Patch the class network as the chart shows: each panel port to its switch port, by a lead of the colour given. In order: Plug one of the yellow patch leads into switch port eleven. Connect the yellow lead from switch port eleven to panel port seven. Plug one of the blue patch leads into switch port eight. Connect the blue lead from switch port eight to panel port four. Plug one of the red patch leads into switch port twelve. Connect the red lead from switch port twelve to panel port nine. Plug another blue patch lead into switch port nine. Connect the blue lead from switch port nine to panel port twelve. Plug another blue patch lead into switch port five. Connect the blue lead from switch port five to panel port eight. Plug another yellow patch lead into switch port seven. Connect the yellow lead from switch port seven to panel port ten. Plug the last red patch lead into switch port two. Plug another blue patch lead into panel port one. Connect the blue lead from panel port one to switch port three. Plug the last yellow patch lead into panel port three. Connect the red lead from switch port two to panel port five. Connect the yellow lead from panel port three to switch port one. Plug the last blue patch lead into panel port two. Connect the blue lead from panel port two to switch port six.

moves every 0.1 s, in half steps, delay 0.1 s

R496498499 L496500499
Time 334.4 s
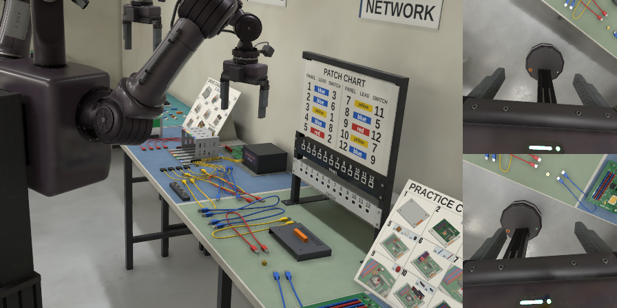C518 R511582598500600500578500437110e488513525 L438554656500600500578500438110e371501617

R496494499 L496496499e506498503
R497484500e500486506 L496484499e506486503
R497470500e502472507 L496470499e504472501
R496458499e500462506 L496458499e507462498
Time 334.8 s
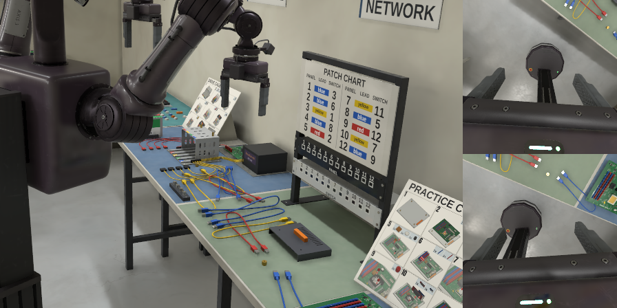C518 R511579598500600500578500437110e487509525 L438551656500600500578500438110e372498616

R496448499e496454507 L496450499e514460488
R496446499e495454509 L496448499e512460487
R496454499e499458507 L497454500e508460497
R497456500e500458506 L496456502e506460503
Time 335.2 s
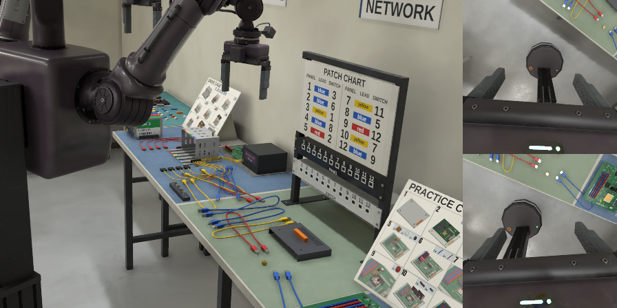C518 R511568597500600500578500437110e487499525 L438540656500600500578500438110e373488614

R496456502e500456506 L496456502e504458504
R496454502e500456506 L496456502e503458503
R496456499e502458504 L496456499e504458504
R496456499e502458504 L494456497e506460503
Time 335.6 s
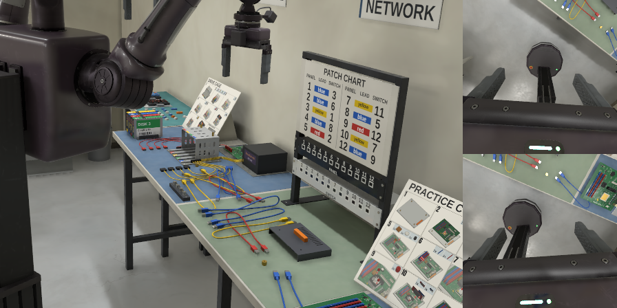C518 R511558598500600500578500437110e487489525 L438530656500600500578500438110e373478614

R496456499e500458506 L496456499e506460503
R496460499e503460506 L497462500e502460510
R496472499e507466504 L496472502e496462526
R497486500e507482504 L494486500e497480521
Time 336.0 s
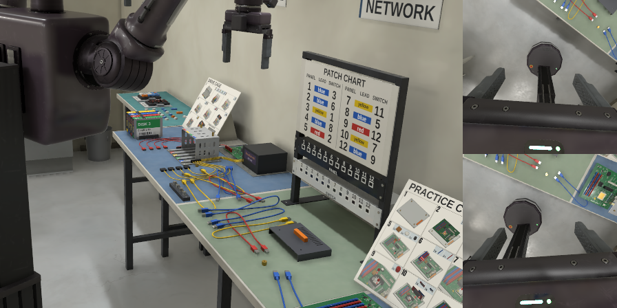C518 R511550597500600500578500437110e487481525 L438522656500600500578500438110e372469616

hold
hold
hold
hold
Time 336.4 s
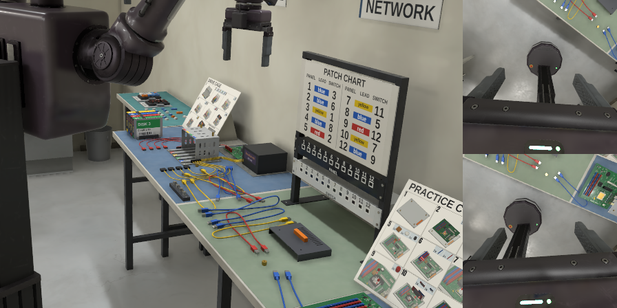C518 R511550598500600500578500437110e488480525 L438521657500600500578500438110e371468617

hold
L494502500
L495512509500502503500
L492526520499504504500
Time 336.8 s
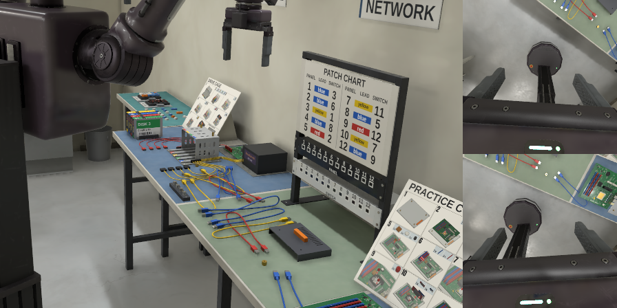C518 R511550597500600500578500437110e488480525 L438522657499600500578501437110e372468618

L489544530499506507500
L485562540500508508500
L485576546502510510500
L484592550501514511500
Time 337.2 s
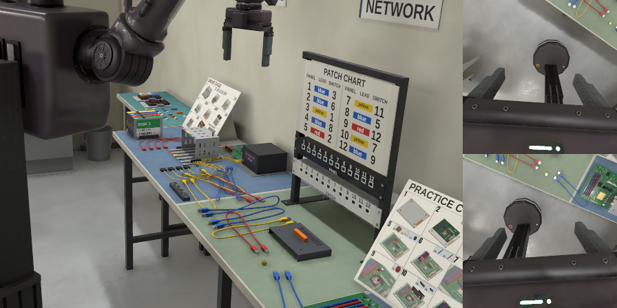C518 R511550598500600500578500437110e488480525 L435536666492600500574506433110e371471630

L483606552500516508500
L484618550502518507500e500546589
L486630545502518504500e500558592
L488638537501518499500e494568592
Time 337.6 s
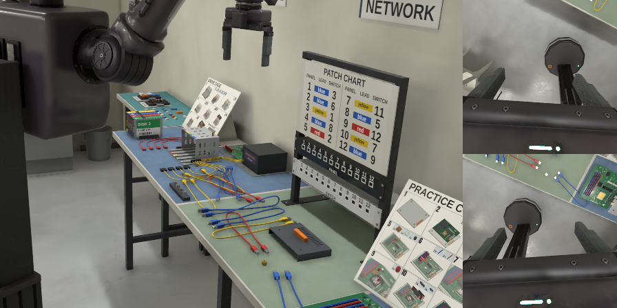C518 R511550598500600500578500437110e488480525 L433563677485599501564510424110e371481648

L487642529503516494500e486576590
L488642516502514491500e483584584
L487638505502512486500e477590576
L487632496504508484500e469594567
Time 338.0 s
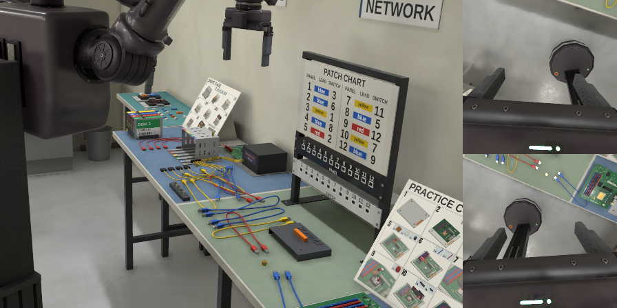C518 R511550598500600500578500437110e488480524 L430595681491600504555508417110e366499667

L488622489503504481500e466596555
L487610485505500480500e460592544
L484594482505494480500e456586533
L482580481506492481500e457578523
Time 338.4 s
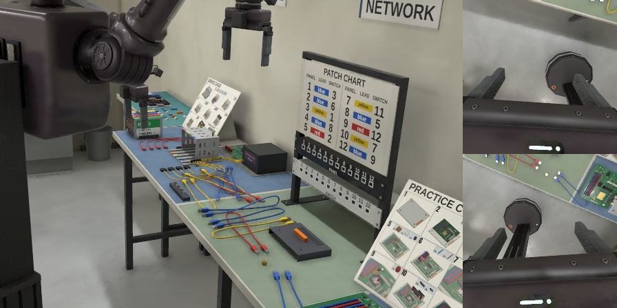C518 R511549598500600500578500437110e488480524 L428620678505600507556503417110e357519677

L481566482506490484500e458570516
L481554485506490484500e462562509
L481542488506490487500e465548503
L480532490505490491500e475536501
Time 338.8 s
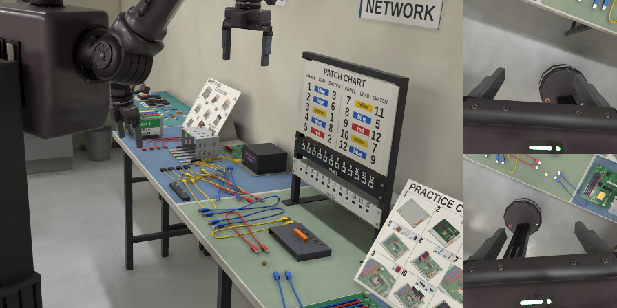C518 R511550598500600500578500437110e488480525 L424633675515598513562501422110e347532679

L485522492504492493500e479526500
L491512495503494494500e484520499
L493506496
L497500497
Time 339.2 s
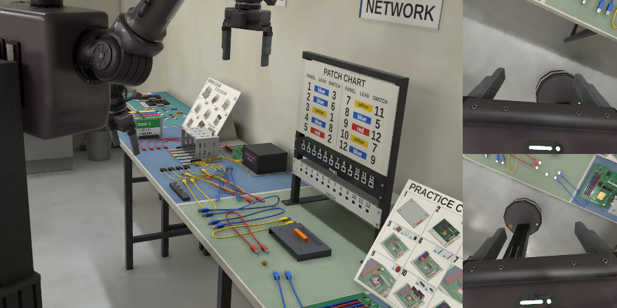C518 R511549598500600500578500437110e488480525 L421636674518597515566500425110e343537679

hold
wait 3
R497498497 L497498497
hold
L497498497
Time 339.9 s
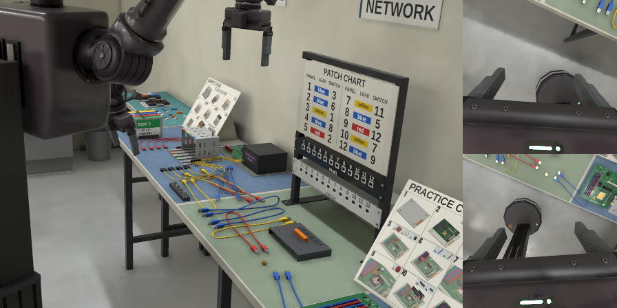C518 R511549598500600500578500437110e488480525 L421636674518597515566500425110e343537679

hold
hold
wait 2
R500498497503496500500
R501494496506488497500
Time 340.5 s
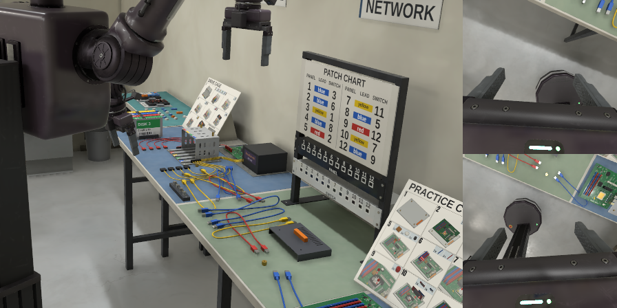C518 R511549598500600501579501438110e488480524 L421636674518597515566500425110e343537679

R501490496510480495500
R503488494514474494500
R503488494517470491500
R505488494519466488500
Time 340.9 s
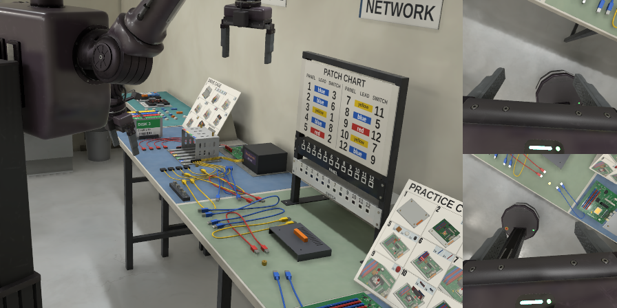C518 R512547597504599511589501454110e488483516 L421636674518597515566500425110e343537679

R508490494522464488500
R514496494525468488500e509534440
R520504493525476488500e510542441
R528518490524488489500e519554447
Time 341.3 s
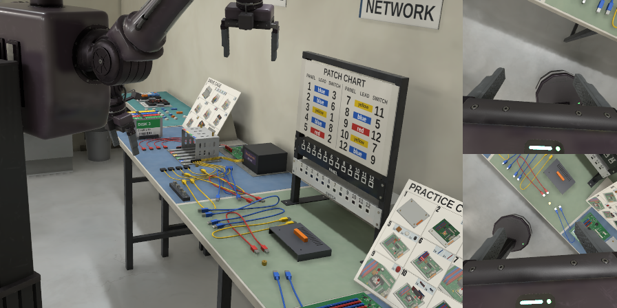C518 R515547597508595530597499477110e490491502 L421636674518597515566500425110e343537679

R535536489521502495500e528566452 L499498499
R539556487520514502500e532574459
R540578485517522508500e532580465
R533596487515528513500e534588474
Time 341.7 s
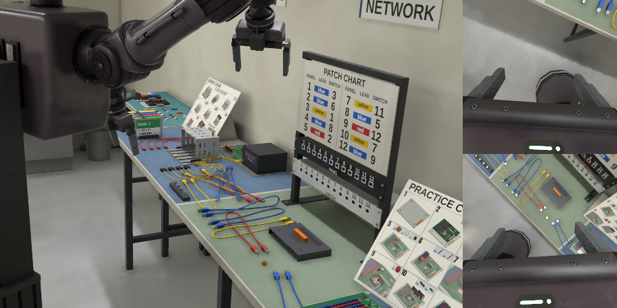C518 R524559594511589543595503469110e497508492 L421636674518597515566500425110e343537679

R519612491511532518500e535594483
R500622497507532520500
R479624508507530520500e527596503
R461622519504526520500e527600509
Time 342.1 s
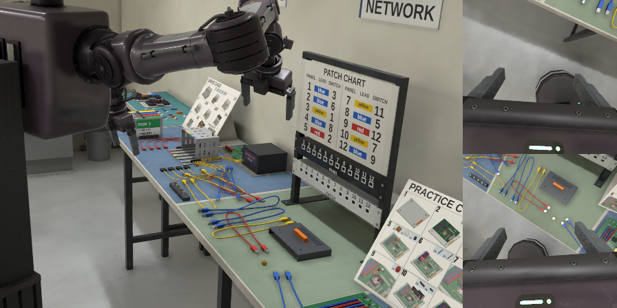C518 R526586595508588547583520449110e504530489 L421636674518597515566500425110e343537679

R446616527502522518500
R433612531502516515500e518606527
R430602541503510511500e511578532
R431592546502506504500e512582546
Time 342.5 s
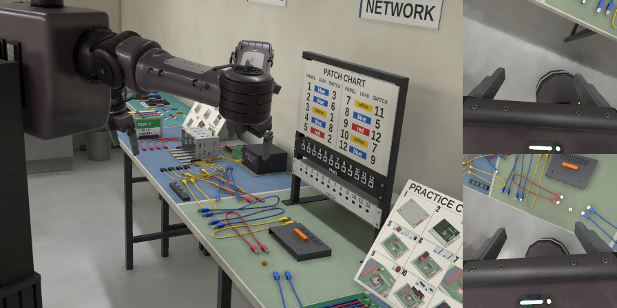C518 R513611603503588548573531439110e508552495 L421636674518597515566500425110e343537679

R436584547499502499500e511582556
R448570545497496492500e508572556
R455564540497492486500e504562555
R461558534495492485500e502550554
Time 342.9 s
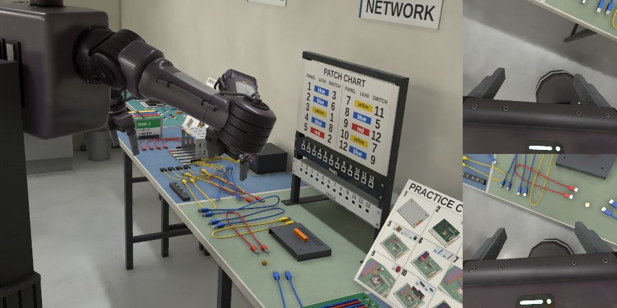C518 R501628613507588546576526440110e509568507 L421636674518597515566500425110e343537679

R465550530494490483500e504540552
R469542525495490482500e501532550
R471536523495490482500e501528547
R474530517494490483500e501522544
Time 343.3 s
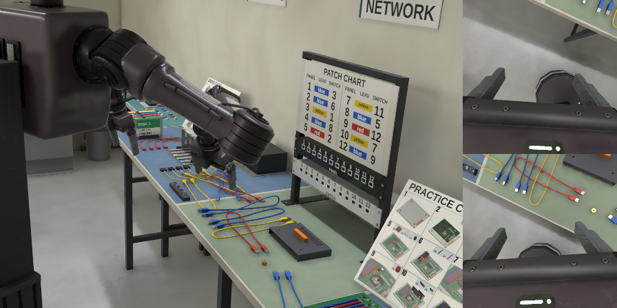C518 R494639619515589543583512445110e510575518 L421636674518597515566500425110e343537679

R477524514495490485500e500516538
R482518511497490486500e499512531
R488512508497494489500e498510526
R489508503498496493500e497508519
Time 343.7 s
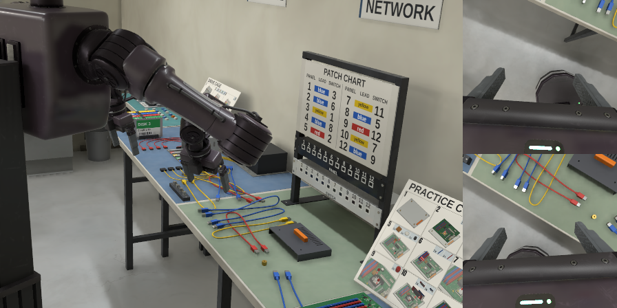C518 R490643622522588541587502451110e509578525 L421636674518597515566500425110e343537679

R493504502e499504513
R496502499499498499500
R499498499
hold
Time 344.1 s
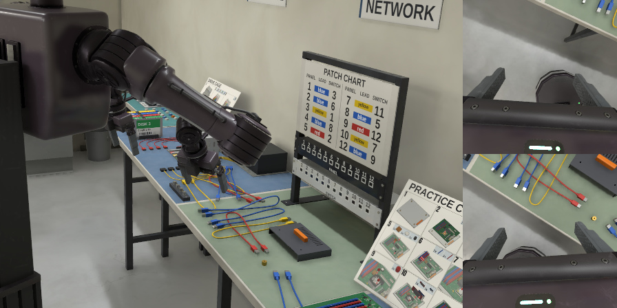C518 R489644623523588541588500452110e509579526 L421636674518597515566500425110e343537679

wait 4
R498498496
hold
hold
hold
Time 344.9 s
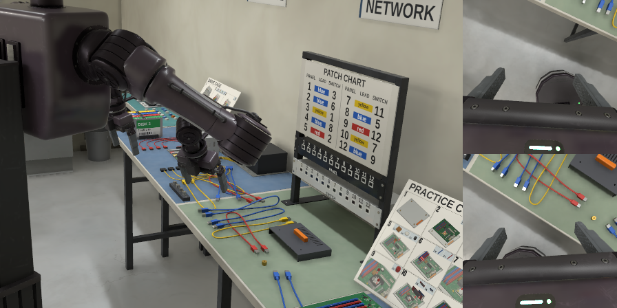C518 R489644622523588541588500452110e509578526 L421636674518597515566500425110e343537679

B501500499
B506502495
B513504488
B520507482
B526509476
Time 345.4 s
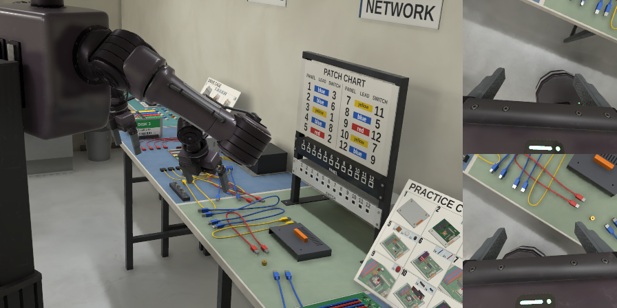C518 R492644623524588540586500450110e510579527 L425636676519597515564500423110e349537685

B532510471
B538511466
B542513462
B545514459
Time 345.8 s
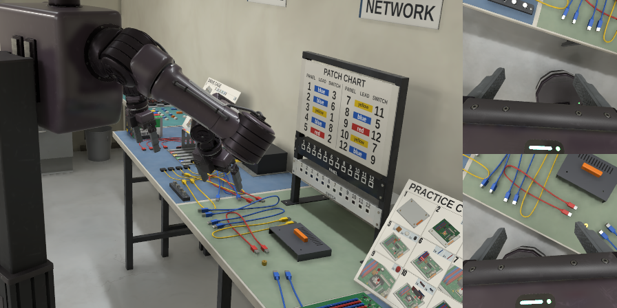C518 R504644628527588538581500442110e513579531 L443636688520597513556500417110e369537705

B547514458
B548514457
B548514456
B547513457
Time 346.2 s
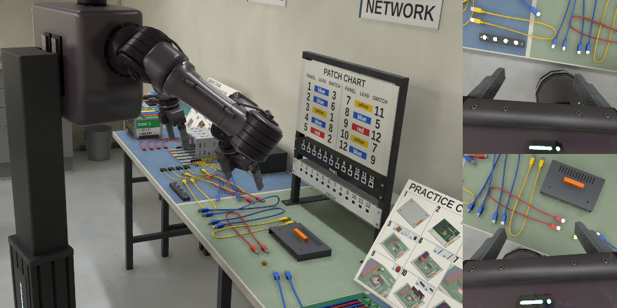C518 R521644633532588534573500431110e518578535 L469636700521597510545499411110e398537726

B545513459
B542513462
B537512465
B532510470
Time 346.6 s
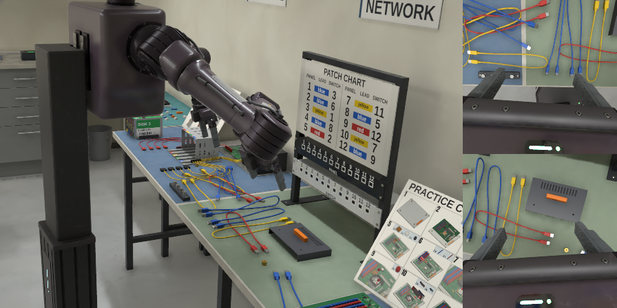C518 R538644635536589529564500423110e522578537 L494636708522597507533500406110e426537742

L496496496501500499500 B527508476
B521507481
B514505487
B507502493
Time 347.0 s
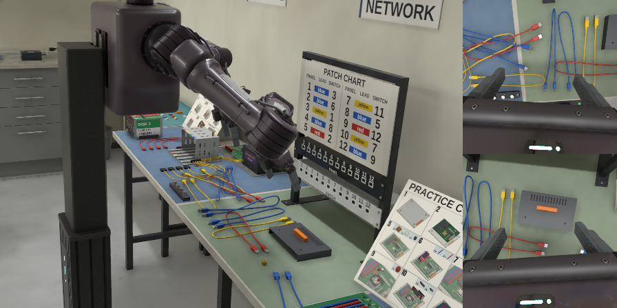C518 R548644635538589527558500419110e524578539 L509636711523597506527500404110e441537749

hold
hold
hold
hold
